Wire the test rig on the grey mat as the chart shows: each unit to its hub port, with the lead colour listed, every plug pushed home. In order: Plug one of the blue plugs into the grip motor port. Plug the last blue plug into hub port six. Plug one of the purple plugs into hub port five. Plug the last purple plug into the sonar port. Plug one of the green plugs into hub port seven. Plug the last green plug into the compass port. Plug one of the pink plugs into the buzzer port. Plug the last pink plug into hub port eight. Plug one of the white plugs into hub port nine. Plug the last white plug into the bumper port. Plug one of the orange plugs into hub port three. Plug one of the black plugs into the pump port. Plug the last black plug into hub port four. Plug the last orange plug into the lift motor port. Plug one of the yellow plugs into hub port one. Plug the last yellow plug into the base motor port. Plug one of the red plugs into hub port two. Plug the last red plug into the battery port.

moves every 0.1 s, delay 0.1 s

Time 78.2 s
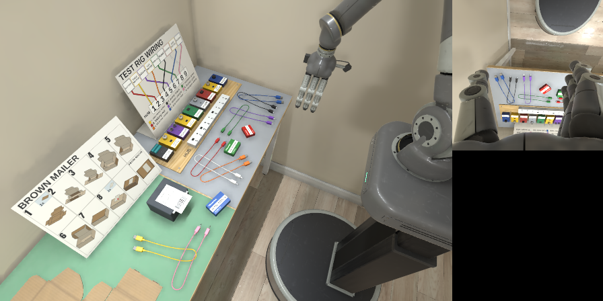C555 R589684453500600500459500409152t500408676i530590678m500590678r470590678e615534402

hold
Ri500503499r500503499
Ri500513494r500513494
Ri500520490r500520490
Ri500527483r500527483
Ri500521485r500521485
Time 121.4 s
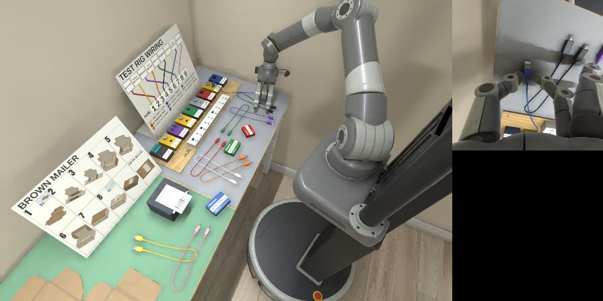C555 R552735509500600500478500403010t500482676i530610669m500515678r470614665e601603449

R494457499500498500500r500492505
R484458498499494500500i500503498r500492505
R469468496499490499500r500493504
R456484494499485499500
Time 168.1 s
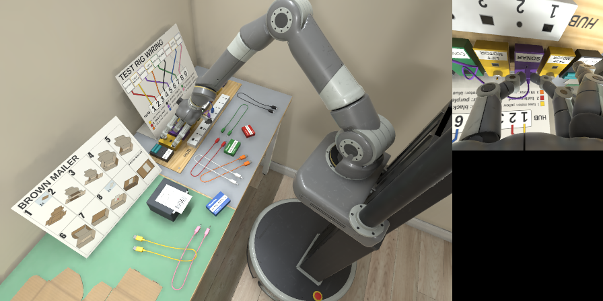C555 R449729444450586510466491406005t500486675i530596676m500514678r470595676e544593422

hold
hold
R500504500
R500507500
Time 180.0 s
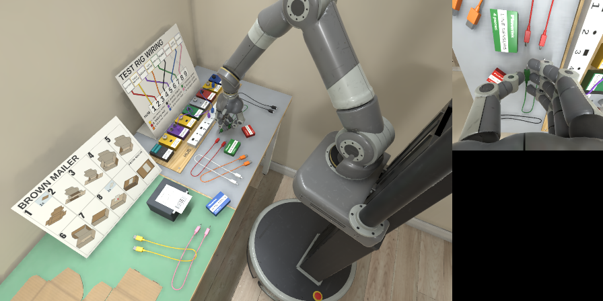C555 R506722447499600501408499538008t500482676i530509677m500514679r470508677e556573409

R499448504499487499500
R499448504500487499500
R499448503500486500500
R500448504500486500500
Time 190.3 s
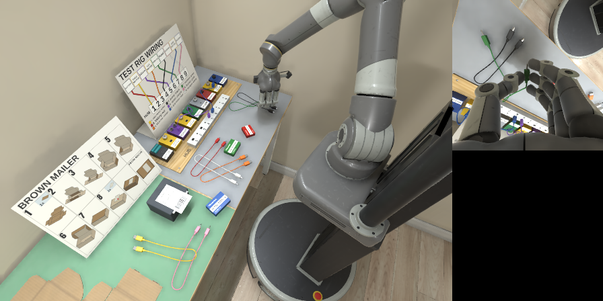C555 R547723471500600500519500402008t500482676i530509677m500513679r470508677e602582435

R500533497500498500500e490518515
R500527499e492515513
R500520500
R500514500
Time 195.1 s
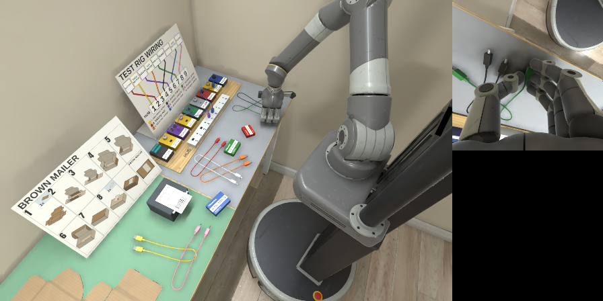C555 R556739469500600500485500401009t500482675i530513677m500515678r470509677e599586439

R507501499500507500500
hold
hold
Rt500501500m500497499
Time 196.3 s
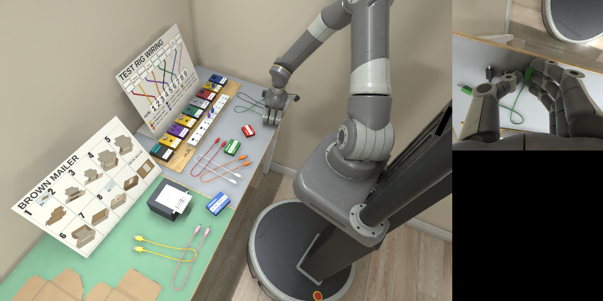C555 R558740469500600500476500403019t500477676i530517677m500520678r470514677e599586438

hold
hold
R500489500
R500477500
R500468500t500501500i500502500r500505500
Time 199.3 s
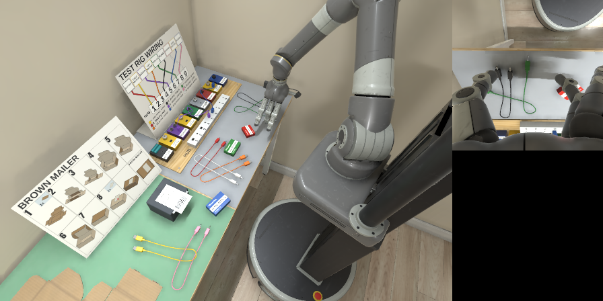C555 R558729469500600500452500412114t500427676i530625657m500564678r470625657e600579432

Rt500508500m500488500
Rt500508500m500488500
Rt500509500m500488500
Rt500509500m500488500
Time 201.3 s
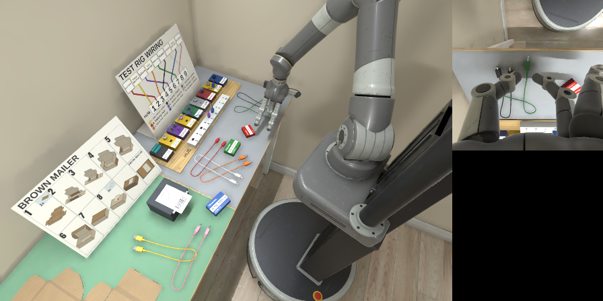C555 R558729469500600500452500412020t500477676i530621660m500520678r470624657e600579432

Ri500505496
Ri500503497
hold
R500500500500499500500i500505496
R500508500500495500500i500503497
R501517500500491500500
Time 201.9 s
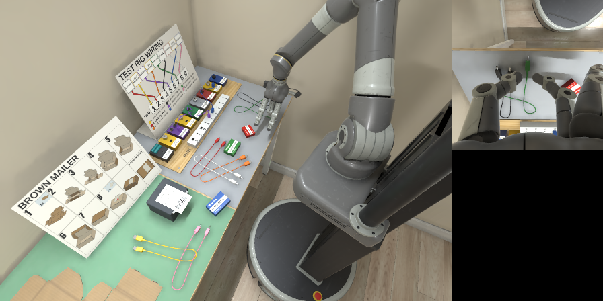C555 R558730469500600500453500411019t500478676i530621660m500520678r470624657e600580433

R501520500500491500500i500505496
R500517500500493500500i500503497
R500514500i500505496
R500511500i500505496
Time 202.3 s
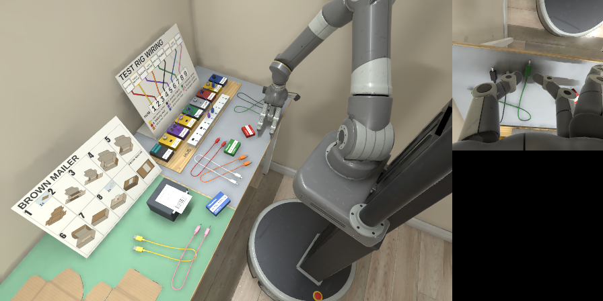C555 R558738469500600500464500407019t500478676i530621661m500520678r470624657e598585438

R500506500
Ri500502498
hold
hold
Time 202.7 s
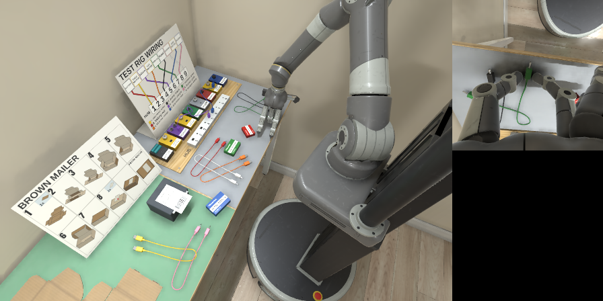C555 R558740469500600500464500407018t500478676i530625657m500520678r470624657e598586438

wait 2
Rt500505500m500495500
hold
R500502499t500505500m500495500
Rt500505500m500495500
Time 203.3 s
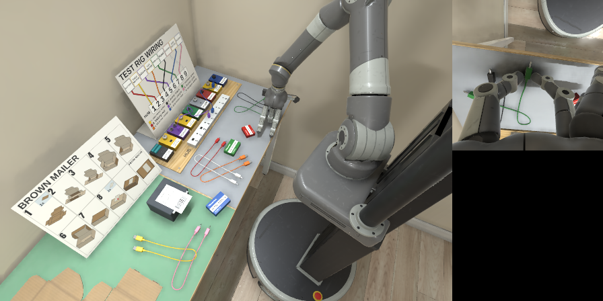C555 R559740470500600501464501407012t500481676i530625657m500516678r470624657e598585438

R500501498t500505500m500495500
Rt500502499m500498499
Rt500504498i500496503m500494497r500498501
Rt500505497i500493506m500493496r500494505
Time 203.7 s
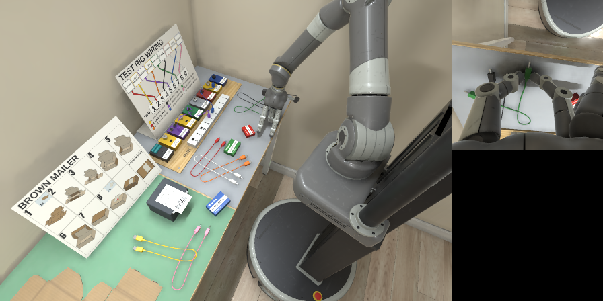C555 R559740469500600501464501407009t500481676i530623658m500514678r470623658e598585438

Rt500506498i500492506m500493497r500492507
Ri500492506r500494504
Ri500492506r500496503
Ri500492505r500497502
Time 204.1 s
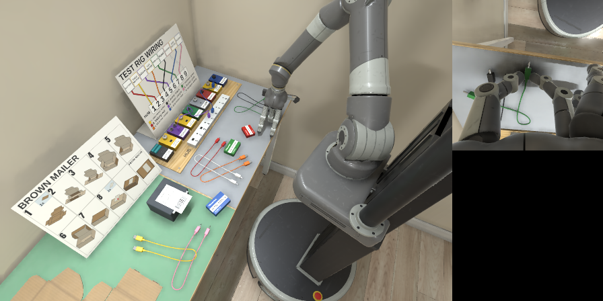C555 R559740469500600500464501407008t500482676i530614665m500513678r470613667e598585438

Ri500492505r500494504
R500502499i500492505r500496503
Ri500493504r500496502
R500496500i500494504r500498501
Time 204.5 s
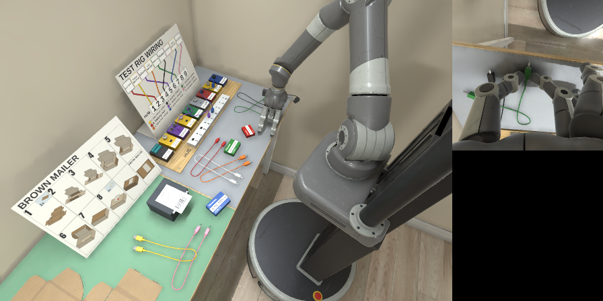C555 R559740469500600501464501407008t500482676i530604672m500513678r470608670e598585438

R500487499
R500475499r500497501
R500463500
R496457503500498501500r500496502
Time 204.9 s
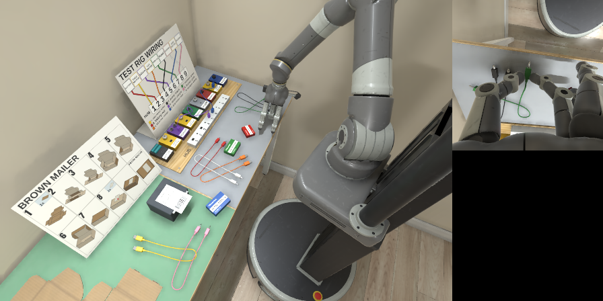C555 R558729469500600501464501407008t500482676i530601674m500514678r470604672e601579432

R487458509499494501500r500496502
R475466516499490500500
R462482524499486500500
R454494529500483500500
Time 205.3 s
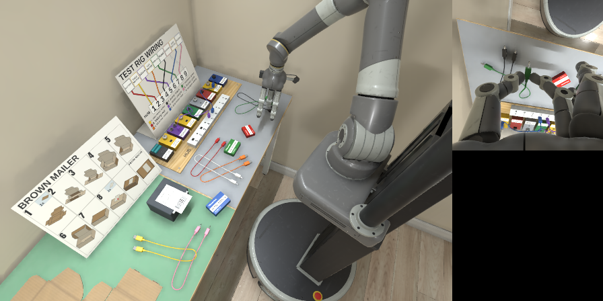C555 R548715476499600500478500402008t500482676i530600674m500514678r470601673e602576430

R451500531500481500500
R451500531500481500500
R452500530500482500500
R452500530501482500500
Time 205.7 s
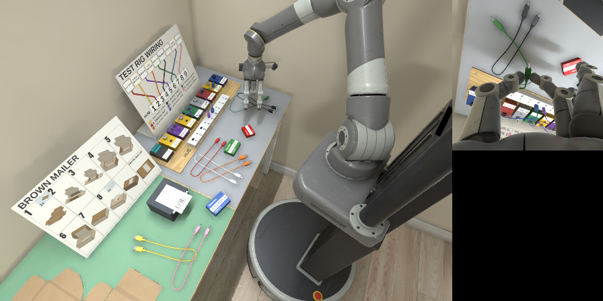C555 R526715489500600499507499400008t500482676i530600674m500514678r470600673e590589440

R453502530501482501500
R458508526501484501500
R470521519501488500500
R481530512501493500500
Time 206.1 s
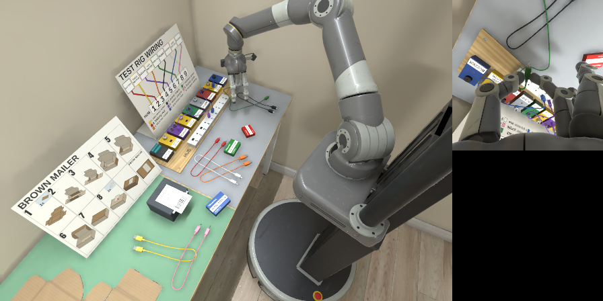C555 R508719500500600498531498405008t500482676i530600674m500514678r470600673e577604447

R492531505
R499524501e501514506
R501512500501500501500
R501503500
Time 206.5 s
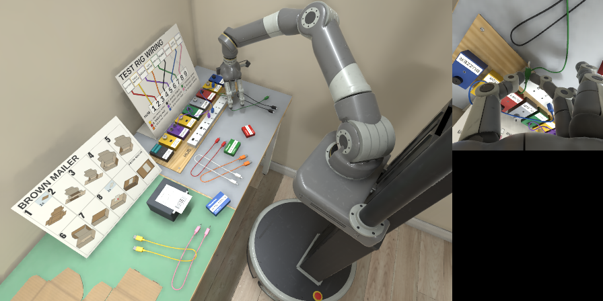C555 R506729501500600499533499406008t500482676i530600674m500514678r470600673e575612450

hold
hold
R501506501501501500500
R501512501501501499500
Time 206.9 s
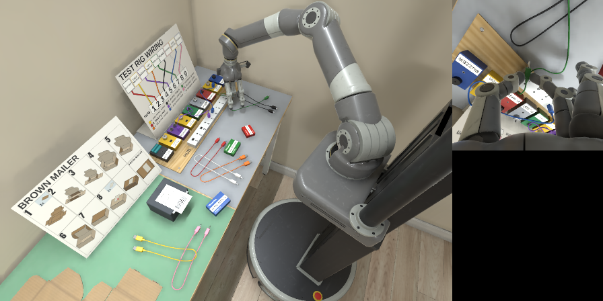C555 R507730501500600500533500406008t500482676i530600674m500514678r470600673e575612450

R501512501503500494500
R501507501505500488500
R500504499505500484500
R500504500506500482500
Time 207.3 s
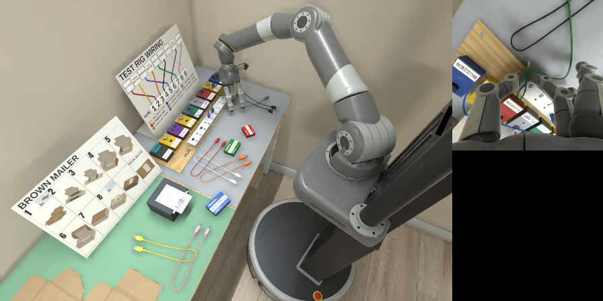C555 R507733502515599505533500406008t500483676i530600674m500514678r470600673e564614447

R501504500506500482500
R500503500506500481500
R499504500507501481500
R498505500507500481500
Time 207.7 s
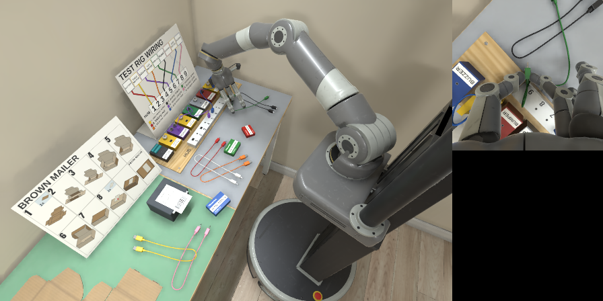C555 R508735502540590514532500405007t500483676i530600674m500513677r470600673e547622440

R499505499506500482500
R499506499506500484500
R498506499504500489500
R498504499502500494500
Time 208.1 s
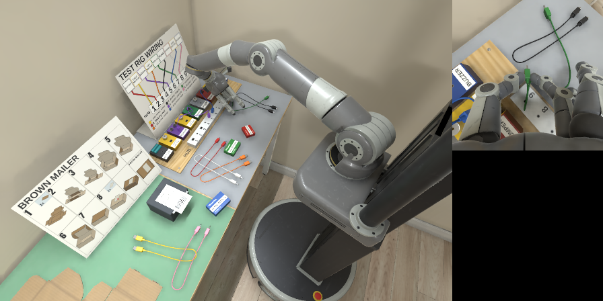C555 R508737502559578520532500405007t500483676i530600674m500514678r470600673e534635433

R499501500
R500500500
R502494500500500501500
R505487501499500504500
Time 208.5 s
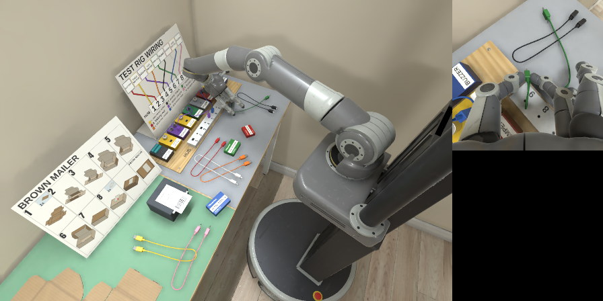C555 R508736502560577521533500405007t500483676i530600674m500514678r470600673e534635433

R505479502498500508500
R504477501497500510500
R502485500497500507500
hold
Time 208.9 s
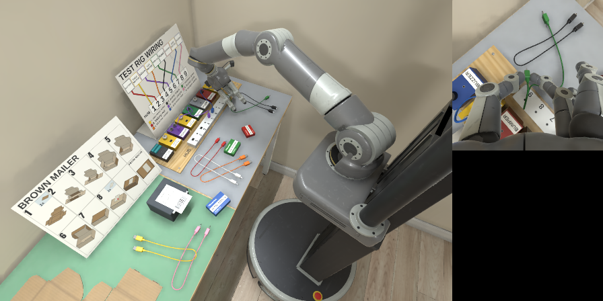C555 R509728502551584518533501406008t500483676i530600674m500514678r470600673e541622436

hold
hold
hold
R505486497497500508500t500507497i500501499m500489496r500501499e522476508
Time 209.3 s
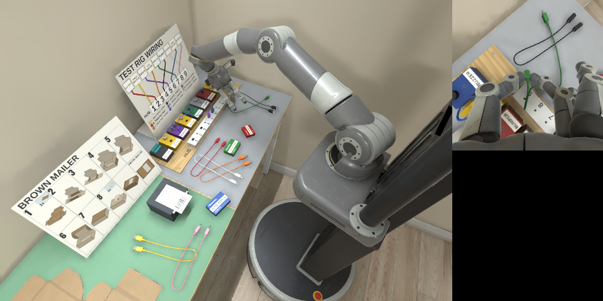C555 R509729502550585518533500405008t500483676i530600674m500514678r470600673e541622436

R508473492494501516500t500514494i500503498m500479490r500503498e546452511
R509463485492502524500t500521490i500501499m500468483r500502499e560442509
R503464476490503528500t500522489i500498501m500466481r500498502e564443502
R489474468489505528500i500495502r500495503e558460501
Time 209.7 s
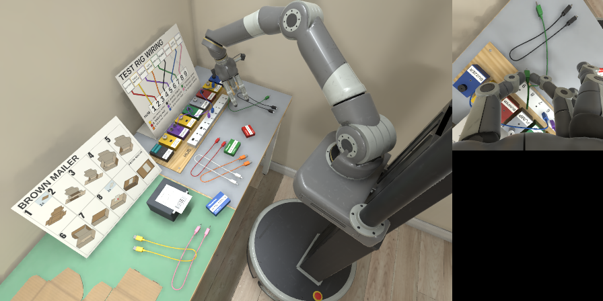C555 R511715496521598507530500405005t500484675i530601673m500513677r470602673e564599439

R477488463489506526500i500495502r500494503e547481504
R472497470491506520500i500496502e530495506
R472499480494505514500r500497501e515503506
R476500490496503508500
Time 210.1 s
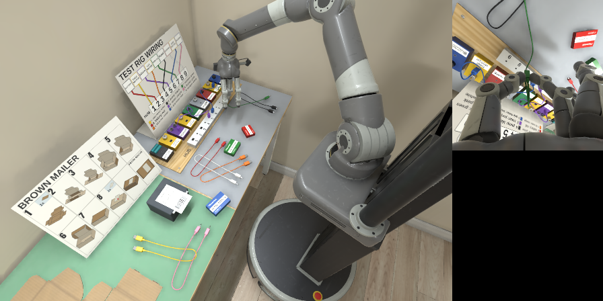C555 R499712483492599494523496403005t500484675i530596676m500513677r470596676e577594441

R482503498497502504500
R484511502
R485520503499501502500
R489524501
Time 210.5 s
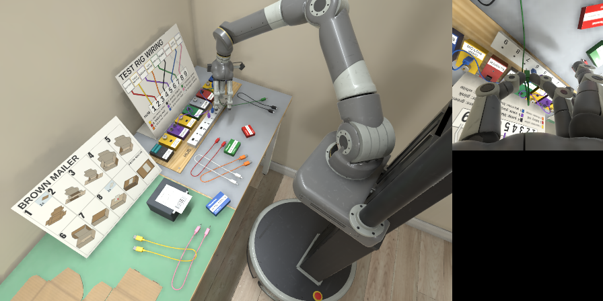C555 R492717482488599491521494402005t500484675i530596676m500513677r470595676e574600444

R495523501
R499514500
hold
R501500500
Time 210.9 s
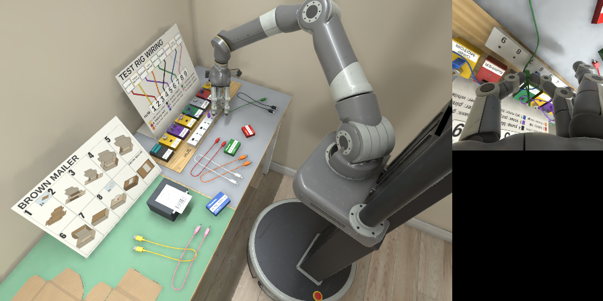C555 R490723483487599491521494402005t500484675i530596676m500513677r470595676e572604445

hold
R500501500
R500505500498500502500
R501509501496499504500
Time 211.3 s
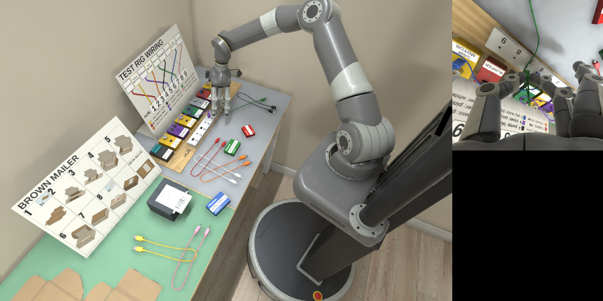C555 R490724483486599490521493402005t500484675i530596676m500513677r470595676e573605446

R501510502497499504500
R500508501
R500507498
R500506499
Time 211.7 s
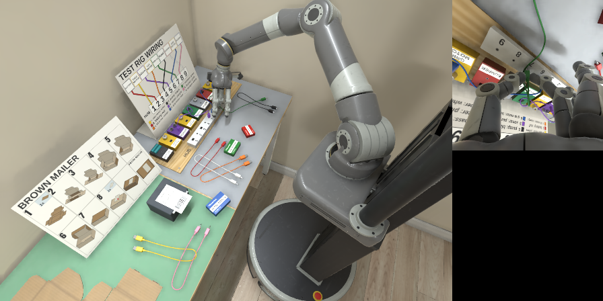C555 R490728483483598488522492403005t500484675i530596676m500513677r470595676e575609448

hold
hold
R500501500
hold
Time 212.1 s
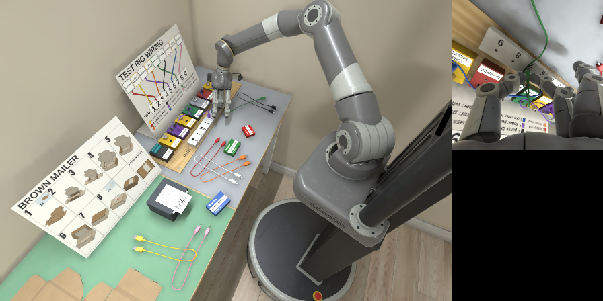C555 R490729483482598488522492403005t500485675i530596676m500513677r470595676e575609448

hold
hold
R500501500500506500500
R501501499500513500500
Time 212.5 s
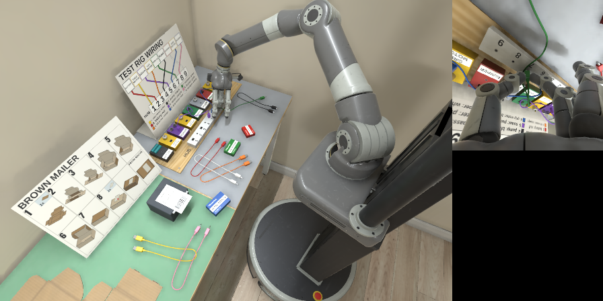C555 R490729483482598488518491402005t500485675i530596676m500513677r470595676e575609448

R501500499500515500500
R500499499500514500500
R500499500500514500500
R500499499500513500500
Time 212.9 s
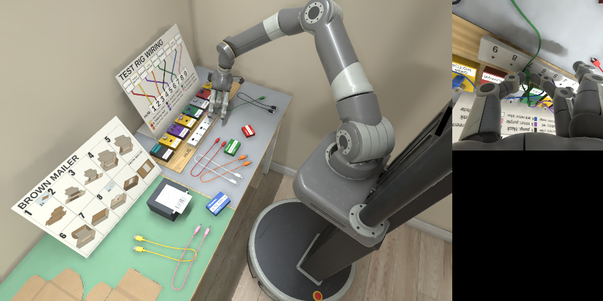C555 R491729483480598492496491400005t500484675i530596676m500513677r470595676e575605447

R500499499500508500500
hold
hold
hold
hold
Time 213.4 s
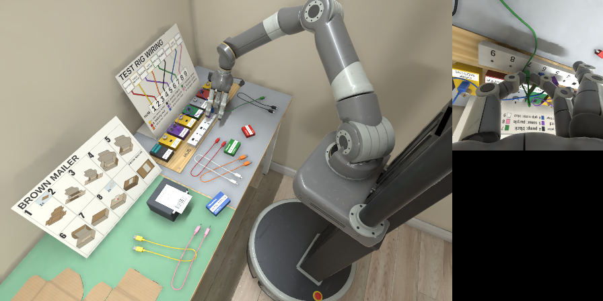C555 R491729483479598494489491401005t500484675i530596676m500513677r470595676e574604446

R501503500
R501507500
R501510500
R500511500
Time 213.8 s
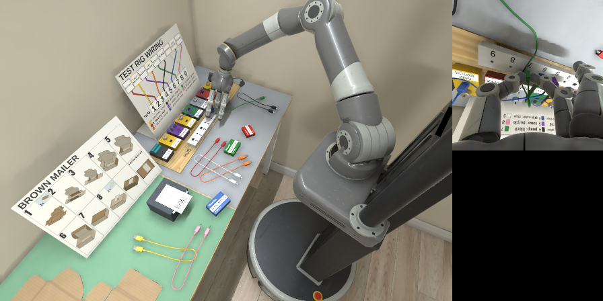C555 R491730483479598494489491401005t500485675i530596676m500513677r470595676e574605446

R500510500
hold
hold
R501503499
